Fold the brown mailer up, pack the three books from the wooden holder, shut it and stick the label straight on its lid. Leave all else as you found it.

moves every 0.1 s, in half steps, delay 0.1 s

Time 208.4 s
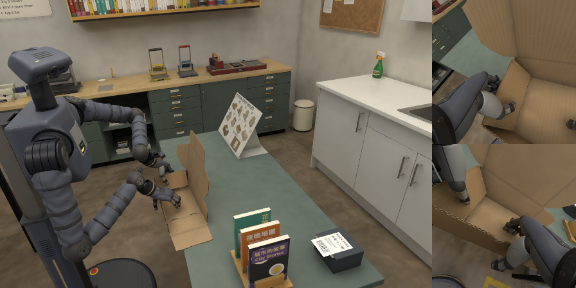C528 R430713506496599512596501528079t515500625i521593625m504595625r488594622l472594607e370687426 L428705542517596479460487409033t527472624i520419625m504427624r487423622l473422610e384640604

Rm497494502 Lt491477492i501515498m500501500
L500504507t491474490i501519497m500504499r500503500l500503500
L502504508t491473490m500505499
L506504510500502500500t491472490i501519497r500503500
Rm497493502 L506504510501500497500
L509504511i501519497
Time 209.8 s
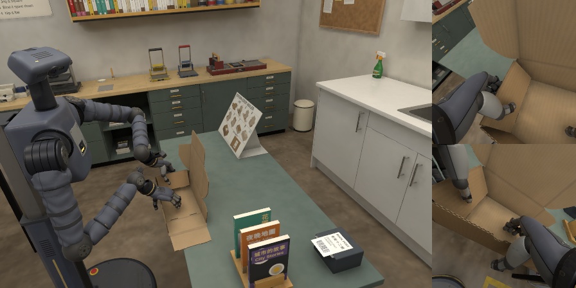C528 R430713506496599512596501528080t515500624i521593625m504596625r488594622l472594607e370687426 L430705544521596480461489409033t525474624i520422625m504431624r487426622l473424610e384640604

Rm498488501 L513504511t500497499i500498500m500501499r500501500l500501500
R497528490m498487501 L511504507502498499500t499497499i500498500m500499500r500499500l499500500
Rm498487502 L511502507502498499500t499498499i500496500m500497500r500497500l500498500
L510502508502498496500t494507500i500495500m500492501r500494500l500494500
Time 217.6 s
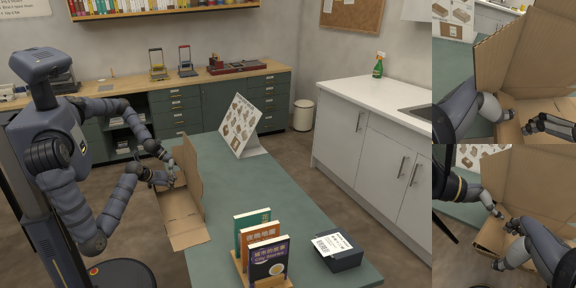C528 R421699528482590540594504533078t515500624i521593625m504593625r488594622l472594607e382685429 L445701546528566431412489454048t518484624i520422625m504420626r487415622l472425609e362632622

R498506501503500501500
R499510503507498503500 L501502502498502501500
R498514501509498504500 L501502506490504511500t497501500i501499500m500500499l500497500
R498512501509498504500 L503500512480506521500t497503500i501497500m500498499r501501500l500493500
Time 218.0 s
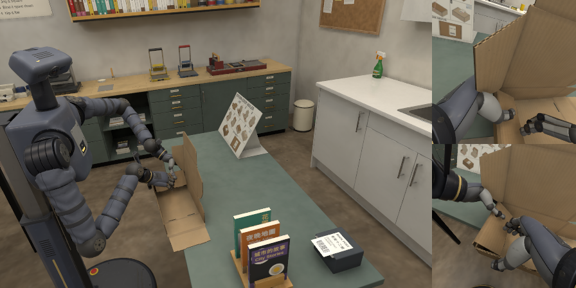C528 R421700528480588543594505534078t515500624i521593625m504593625r488594622l472594607e381686428 L445701546526566429411488455048t518485624i521422625m504420626r487415622l473425609e362632622

R498508501 L505498516474508527500t498504500i500495500m500497500l500491500
L506496517474508527500
L507496515473510525500t498503500m500498500r500501500l500496500
L507496515473514521500t499502500m500499500
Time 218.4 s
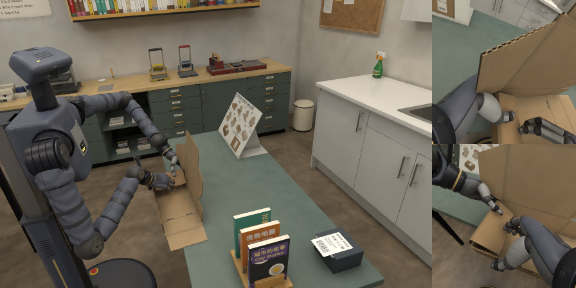C528 R421702528479586546594505535078t515500624i521593625m504593625r488594622l472594607e380685426 L445700549511555417414463464056t515489624i521418625m504417626r488416622l473416609e367622622

L508498514474518518500
L508500514474522515500r499502500e555466467
Re501500497 L505500513477526509500e542494473
L497504511481530500500e529514478
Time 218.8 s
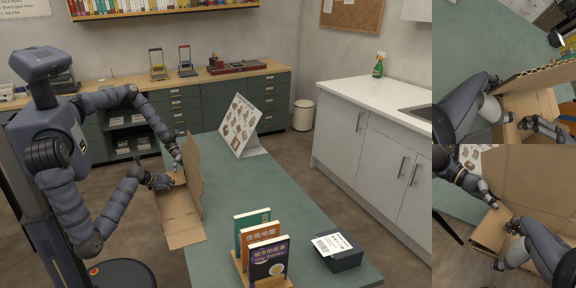C528 R421701528479586546594505535078t515500624i521593625m504593625r488594622l472594607e380685426 L446699551493538408416448485058t515490624i521417625m504417625r487416622l472415609e379611617

L492506507488530488500
L490506503494526478500
L487512498501514471500t498499500r500502499e470542516
L484514496508502467500e448542529
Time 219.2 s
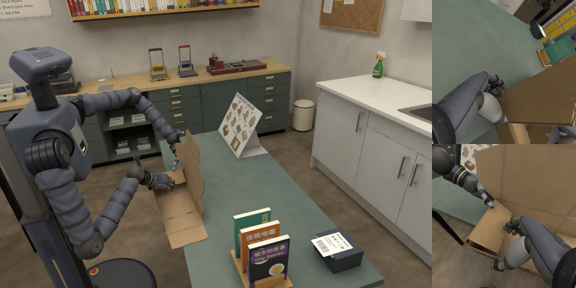C528 R421702528479586546594505535078t515500624i521593625m504593625r488594622l472594607e380685426 L445699553478533408410457506059t519491625i521417625m504417625r487417622l472415609e383615614

Ri501500501 L479518496512496465500t492498499r501500500
L478520495512492465500r501499501
L484520496509494476500t488498500
Lt483500500r500499500
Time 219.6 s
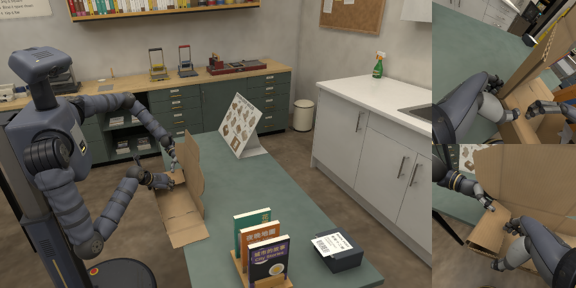C528 R420702528479586546594505534078t515500624i521593626m504593625r488594622l472594607e380685426 L443700552490542410402479501057t530488623i521416625m504416626r488417622l472415609e372622620

Lt480501501
Lt478501500
Lt475501500i501502500
Ri499500499 Lt473501499
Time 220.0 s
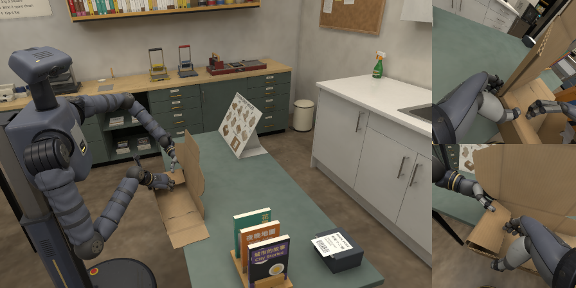C528 R421702528479586546594505534078t515500624i522593626m504593625r488594622l472594607e380685426 L443700552491543410402480500057t530488624i521416625m504416626r488416622l472415609e370623620

Lt471501499
Lt470501498i500503500
R502502503
Lt470501498
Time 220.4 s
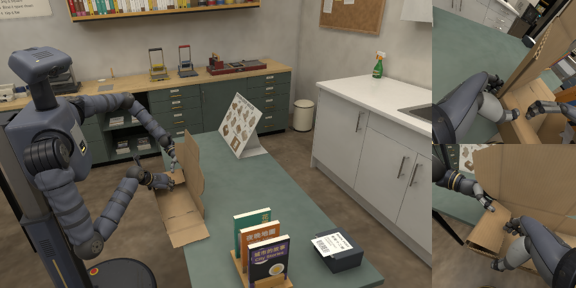C528 R420702528479586546594505535078t515500624i521593625m504593625r488594622l472594607e380685426 L443700552491543410402479500058t527489624i521417625m504416626r488416622l472415609e371623620

Lt468500497
R501502502500500500500 Lt471501498
Lt470500497
Lt470500497
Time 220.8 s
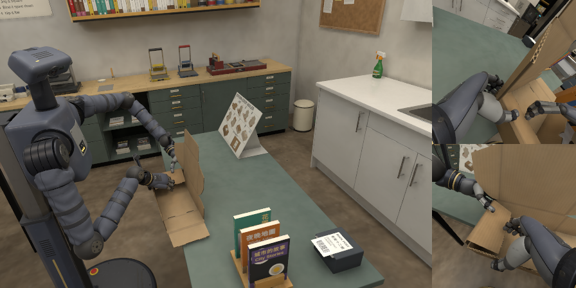C528 R421702528479586546594504535078t515500624i521593625m504593625r488594622l472594607e380685426 L443700552491543410402479500058t525490624i521417625m504416626r488416622l472415609e371623620

R504502502i500500501 L489524497502500496500t484497500m500501500r500506500l500506500
R507502503 L492522498t489492500i500504500m500502500
R508502505501498502500 L493518497501502497500t490488499i500506499m500503499
R509500507 L496514498502502499500t489489499
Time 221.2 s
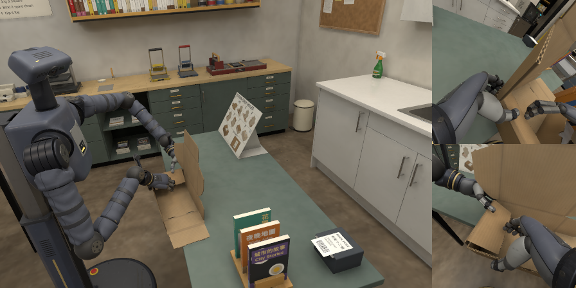C528 R421702528479586546594504535079t515499624i521593626m504593625r488594622l472594607e380685426 L443700551490543410402478500055t527488625i521418625m504418626r488421622l473420609e371622620

R510500505 L500512496502500499500t489489499i499507500m500504500l500502500
R509500504503500501500t500503500 L499510491t489489499m500504500
R509500504 Lt489490499l500502500
Rt501504501 L498510492t489493500l500502500
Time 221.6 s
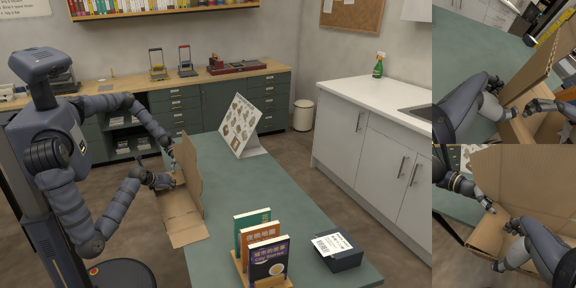C528 R422702529478585547593504536080t515498624i521593626m504593625r488594622l472594607e381685426 L443700551490543410402478500048t526483624i521421625m504420625r488422622l473422609e371622620

R501508502 Lt489496500i500504500
R496520505504500502500t501504501 Lt489498500i500503500m500501500
R490528511505500501500t500505501 Lt489499500i500502500
R488528514504500502500 Lt489499500
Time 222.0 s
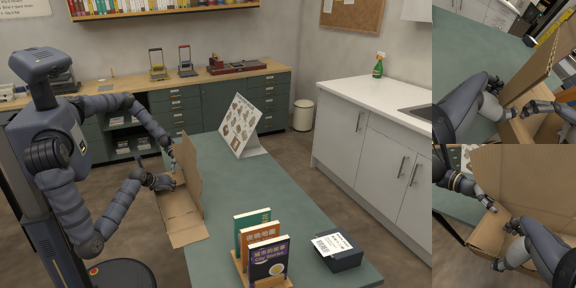C528 R421704530477584549593505536080t516499624i521594626m504594625r488594622l472594607e380685426 L443700551491543410402478500049t526484624i521421626m503420625r488422622l473424609e371623620

R485526518 Lt489500500i500501500
R485522521i500498499
R488518519500500500500 Lm501500500
R494514513 Lt489500500
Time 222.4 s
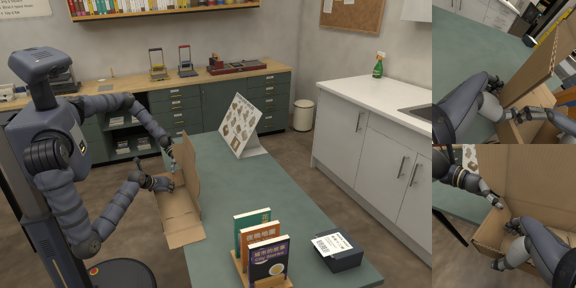C528 R418708533477584550593504536078t515500625i520594625m504594625r488594622l472594607e377686427 L443700550490543410402478500049t526485624i521421626m504420625r488422622l473424609e371623620

Ri501498500 L496512500500502500500
R500506504i501498501 Lt489501500
Li500501500
hold
hold
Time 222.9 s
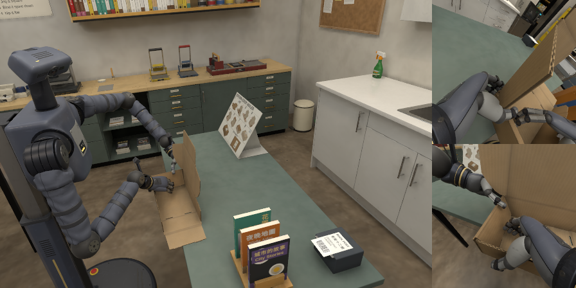C528 R418709534478584550594504535078t515500625i521594625m504594625r488594622l472594607e376686428 L443700550490543410402478500049t526484624i521420626m504420625r488422622l473424609e372623620

R500504512t499503500
R497504518
R496502521 L496510500
R496502521i501499500 L496508500
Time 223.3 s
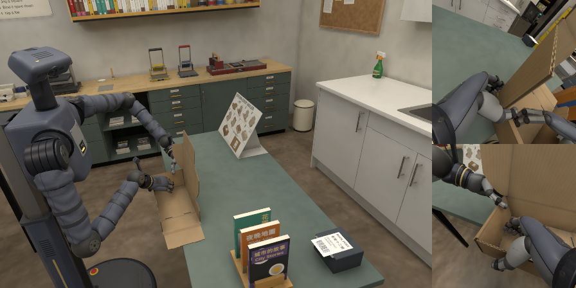C528 R418709535478584550593504535077t515501624i521593625m504594625r488594622l472594607e376687430 L443700550490543410402478500050t525485624i521420626m504420625r488421622l473424609e372623620

R496502521
R495502519 L496508498r499500500
R496502521t501501501
R496502521i501500500
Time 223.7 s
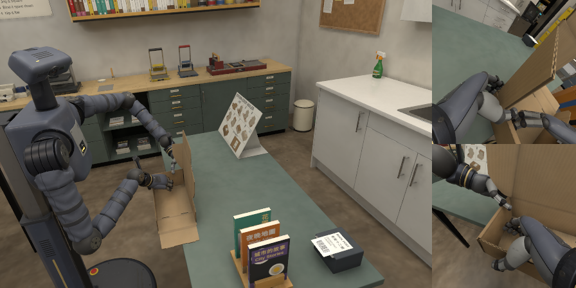C528 R416709539478584550593504535077t514501624i521592625m504594625r488594622l472594607e375687433 L443700550490543410402478500050t523486624i521420626m504420625r487421622l473424609e372622620

hold
Ri501501500
hold
Rt501504500
hold
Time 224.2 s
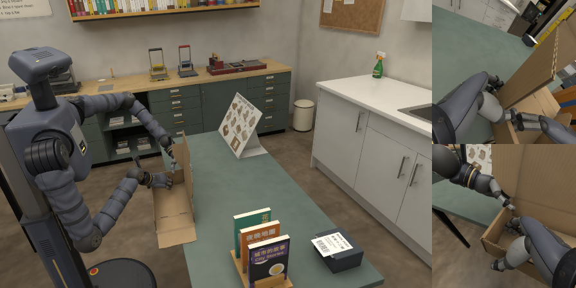C528 R415709541478584550593504535078t515500624i521593625m504594625r488594622l472594607e375687435 L443700550490543410402478501051t523486624i521420626m504420625r487420622l473424609e372622620

hold
L498508497499500505500
Rt500502501 L498506497497500511500
L501506497498500515500t493500500r501500500l500499500
Rt499501501i501501501 L499504498498500515500
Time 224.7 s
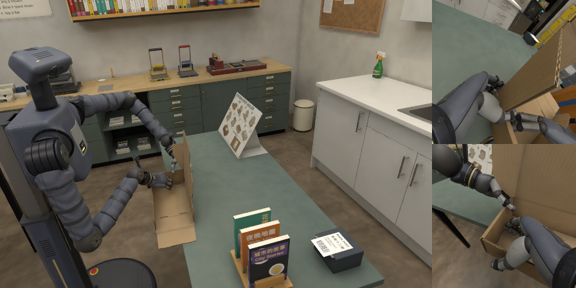C528 R416709541478584550593504535077t516501624i521593625m504594625r488594622l472594607e375687435 L443700550487542410404473501051t520486624i521421626m504420625r487420622l473423609e374621619

R500502504501492502500 L499504498497500511500t495498500
R500502504501486502500t499502500 Lt497496500i500502500m499502500r500501500l499500500
R498502504500482500500 Lt497495500i500503500r500501500l499500500
R498502504498482501500t498503500i501499500
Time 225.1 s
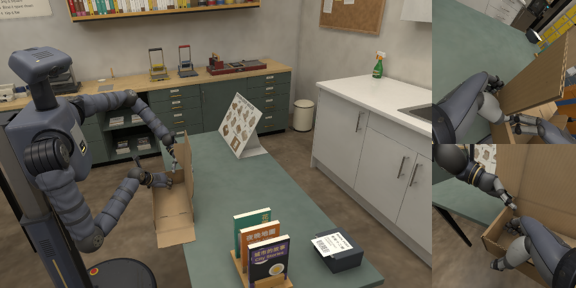C528 R415709541475584549591504540079t516500625i521595626m504594625r488594622l472594607e377687434 L444700550486540409405468501051t518486624i521421626m504419625r488418622l473421609e376619618

R498502504499482503500 Li500502500r500501500
R494502506501482502500i502497500 Lt497498500
R495502508501486502500 Li500501500m500502500
R497504507i504495500 L495506496500502500500t497499500r500501500
